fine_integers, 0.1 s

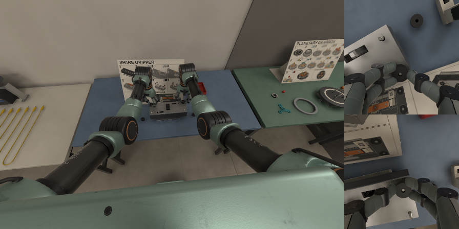R 637 -130 893, 0 0 -100, -18 -98 0, 14, tips 0 -16 145, 12 13 145, -12 18 146. L 635 79 893, 0 -1 -100, 50 87 -1, 14, tips 0 16 144, 12 -16 146, -12 -14 145. Base. Camera 127 -7 1529, 54 -5 -84, -10 -100 0
63676,-13012,89289,-31248,2892,25,1433,0,-1604,14467,1151,1319,14542,-1152,1759,14580,63486,7923,89268,-8105,-30350,128,1442,0,1630,14419,1151,-1623,14622,-1151,-1420,14539,0,0,0

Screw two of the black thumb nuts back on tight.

63656,-13106,89338,-29618,10367,32,58,0,705,13283,1151,-183,13866,-1151,-286,13720,63501,7902,89314,-15301,-27381,-4,1,0,-697,13258,1152,537,13738,-1152,131,13889,-14,0,-3
